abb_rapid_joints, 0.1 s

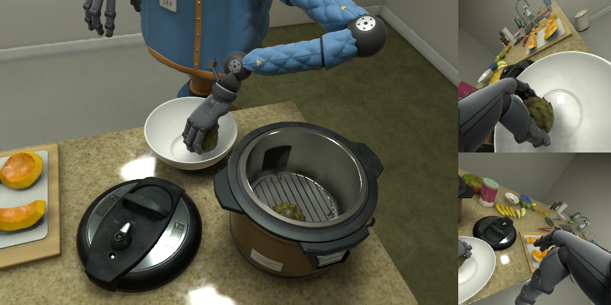R joints 114 9 -77 104 -103 103 -89, 431 28 372, 0 0 -100, 100 0 0, 96, tips 17 -13 122, 29 106 124, 6 107 125, -18 107 121. L joints 91 67 -113 133 36 -53 69, 423 232 77, 0 0 -100, -96 29 0, 69, tips 16 -1 124, 27 -86 125, 6 -87 125, -16 -82 121. Torso joints 450. Camera 1022 589 824, -60 -27 -76, -47 88 5
T_ROB_R: MoveAbsJ [113.6,9.3,-77.5,104.3,-103.5,103.2,-88.5], vmax, fine, tool0;
T_ROB_R: g_MoveTo 96.0;
T_ROB_R: Set_thumb [16.8,-12.7,121.9];
T_ROB_R: Set_index [29.1,105.9,123.5];
T_ROB_R: Set_middle [5.6,107.0,124.6];
T_ROB_R: Set_ring [-18.0,106.8,121.1];
T_ROB_L: MoveAbsJ [91.2,66.6,-113.5,132.6,35.6,-53.4,69.4], vmax, fine, tool0;
T_ROB_L: g_MoveTo 69.3;
T_ROB_L: Set_thumb [16.4,-0.7,124.1];
T_ROB_L: Set_index [27.1,-86.1,124.9];
T_ROB_L: Set_middle [5.6,-86.8,124.6];
T_ROB_L: Set_ring [-15.7,-81.6,120.8];
Set_torso [450.0];

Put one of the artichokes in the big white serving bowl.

T_ROB_L: MoveAbsJ [88.6,65.8,-114.2,131.1,31.8,-52.0,71.3], vmax, fine, tool0;
T_ROB_L: g_MoveTo 54.2;
T_ROB_L: Set_thumb [16.5,-14.8,125.1];
T_ROB_L: Set_index [26.3,-77.9,124.7];
T_ROB_L: Set_middle [5.6,-81.8,123.7];
T_ROB_L: Set_ring [-16.2,-82.0,120.8];
